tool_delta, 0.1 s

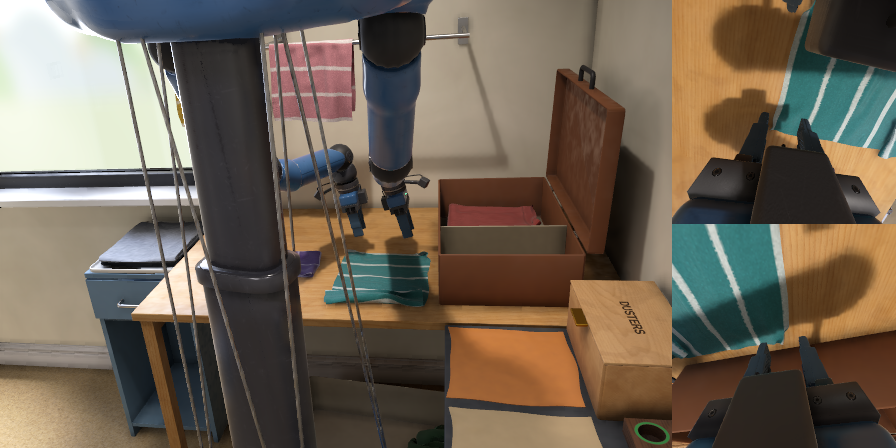R 157 669 1536, 25 97 -4, 17 0 99, 42. L 18 670 1570, 19 98 -3, -16 0 -99, 42. Base. Camera 1516, -3 38 92, 100 8 0

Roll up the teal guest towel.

R505500518 L497500518 B500500500
